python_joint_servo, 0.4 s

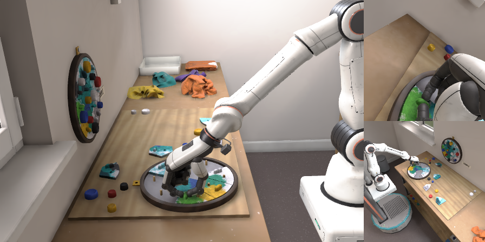R joints -2 3 131 -10 12 6, 574 39 33, 0 0 -100, 100 0 0, 0, tips 25 51 155, 26 80 157, 9 61 97, -14 57 86, -30 54 78. Torso joints 406. Base. Camera 529 1019 679, 4 -93 -37, -100 -3 -4
arm.servo_j([-0.042, 0.046, 2.279, -0.177, 0.202, 0.108])
arm.gripper.move(0.000)
arm.move_thumb(0.025, 0.051, 0.155)
arm.move_index(0.026, 0.080, 0.157)
arm.move_middle(0.009, 0.061, 0.097)
arm.move_ring(-0.014, 0.057, 0.086)
arm.move_little(-0.030, 0.054, 0.078)
torso.move(0.406)
base.move(0.000, 0.000, 0.000)

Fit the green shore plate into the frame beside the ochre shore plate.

arm.servo_j([-0.033, 0.021, 2.262, -0.144, 0.247, 0.044])
arm.gripper.move(0.006)
arm.move_thumb(0.024, 0.045, 0.155)
arm.move_index(0.025, 0.087, 0.157)
arm.move_middle(0.009, 0.062, 0.097)
arm.move_ring(-0.014, 0.057, 0.087)
arm.move_little(-0.030, 0.054, 0.079)
